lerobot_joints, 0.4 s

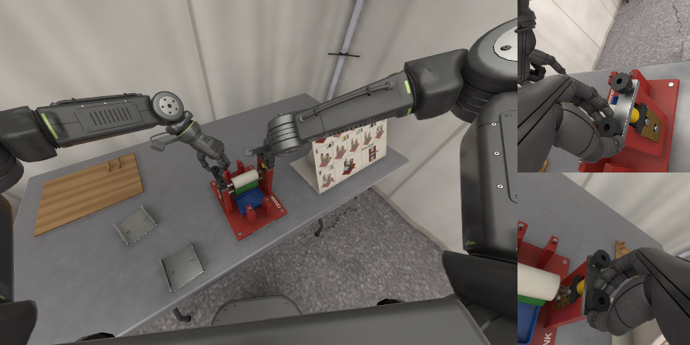R joints 118 28 -126 117 62 -59 99, 508 -75 929, -1 -1 -100, 100 2 -1, 24, tips 10 21 104, 20 58 105, 5 57 105, -8 33 49, -18 33 45. L joints 101 38 -109 91 133 -61 -70, 492 92 929, 0 1 -100, 30 95 1, 24, tips 15 -20 104, 20 -57 105, 4 -57 104, -8 -33 49, -18 -34 45. Torso joints 667. Base. Camera 131 -6 1332, 64 -6 -77, -9 -100 0
{"right_j1.pos": 118.4, "right_j2.pos": 28.1, "right_j3.pos": -126.2, "right_j4.pos": 117.5, "right_j5.pos": 61.7, "right_j6.pos": -59.1, "right_j7.pos": 98.7, "right_grip.pos": 30, "right_thumb_x.pos": 10.2, "right_thumb_y.pos": 20.5, "right_thumb_z.pos": 103.9, "right_index_x.pos": 20.3, "right_index_y.pos": 57.7, "right_index_z.pos": 105.0, "right_middle_x.pos": 5.3, "right_middle_y.pos": 57.4, "right_middle_z.pos": 105.2, "right_ring_x.pos": -8.3, "right_ring_y.pos": 33.0, "right_ring_z.pos": 49.5, "right_little_x.pos": -18.2, "right_little_y.pos": 32.5, "right_little_z.pos": 44.9, "left_j1.pos": 101.2, "left_j2.pos": 38.3, "left_j3.pos": -109.4, "left_j4.pos": 91.0, "left_j5.pos": 133.4, "left_j6.pos": -60.9, "left_j7.pos": -70.3, "left_grip.pos": 30, "left_thumb_x.pos": 15.5, "left_thumb_y.pos": -20.5, "left_thumb_z.pos": 103.9, "left_index_x.pos": 20.0, "left_index_y.pos": -56.9, "left_index_z.pos": 105.2, "left_middle_x.pos": 4.4, "left_middle_y.pos": -57.4, "left_middle_z.pos": 104.2, "left_ring_x.pos": -7.8, "left_ring_y.pos": -33.3, "left_ring_z.pos": 49.2, "left_little_x.pos": -18.2, "left_little_y.pos": -33.6, "left_little_z.pos": 44.9, "t1.pos": 666.7, "forward.pos": 0.0, "left.pos": 0.0, "turn_left.pos": 0.0}

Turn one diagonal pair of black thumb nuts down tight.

{"right_j1.pos": 115.6, "right_j2.pos": 39.1, "right_j3.pos": -126.0, "right_j4.pos": 111.1, "right_j5.pos": 87.7, "right_j6.pos": -30.4, "right_j7.pos": 22.9, "right_grip.pos": 39, "right_thumb_x.pos": 11.6, "right_thumb_y.pos": 16.7, "right_thumb_z.pos": 103.9, "right_index_x.pos": 20.6, "right_index_y.pos": 60.6, "right_index_z.pos": 104.9, "right_middle_x.pos": 5.2, "right_middle_y.pos": 61.7, "right_middle_z.pos": 105.2, "right_ring_x.pos": -8.3, "right_ring_y.pos": 34.0, "right_ring_z.pos": 53.6, "right_little_x.pos": -18.1, "right_little_y.pos": 33.5, "right_little_z.pos": 48.1, "left_j1.pos": 122.4, "left_j2.pos": 38.7, "left_j3.pos": -135.5, "left_j4.pos": 112.0, "left_j5.pos": 108.4, "left_j6.pos": -23.0, "left_j7.pos": -2.6, "left_grip.pos": 37, "left_thumb_x.pos": 13.4, "left_thumb_y.pos": -17.9, "left_thumb_z.pos": 104.5, "left_index_x.pos": 19.9, "left_index_y.pos": -60.1, "left_index_z.pos": 105.1, "left_middle_x.pos": 5.4, "left_middle_y.pos": -60.2, "left_middle_z.pos": 105.2, "left_ring_x.pos": -7.8, "left_ring_y.pos": -34.3, "left_ring_z.pos": 53.2, "left_little_x.pos": -17.2, "left_little_y.pos": -32.6, "left_little_z.pos": 46.9, "t1.pos": 666.8, "forward.pos": 0.0, "left.pos": -0.1, "turn_left.pos": 0.0}
